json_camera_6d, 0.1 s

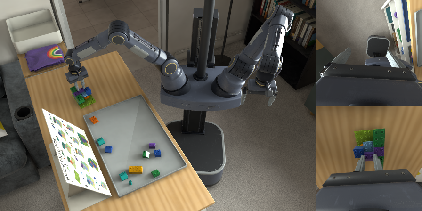R -445 -104 1785, 1 66 75, -83 42 -36, 25. L 438 -15 1394, 1 66 75, -100 -5 6, 110. Base. Camera 1348, -1 -66 -75
{"right": {"position": [-0.445, -0.104, 1.785], "rotation": [0.557, 0.617, -0.556, -0.830, 0.424, -0.362], "gripper": 0.025}, "left": {"position": [0.438, -0.015, 1.394], "rotation": [-0.074, 0.748, -0.660, -0.997, -0.047, 0.059], "gripper": 0.110}, "base": [0.000, 0.000, 0.000]}

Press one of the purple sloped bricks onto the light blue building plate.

{"right": {"position": [-0.444, -0.100, 1.790], "rotation": [0.557, 0.616, -0.557, -0.830, 0.424, -0.361], "gripper": 0.022}, "left": {"position": [0.438, -0.015, 1.394], "rotation": [-0.074, 0.747, -0.660, -0.997, -0.048, 0.058], "gripper": 0.110}, "base": [0.000, 0.000, 0.001]}
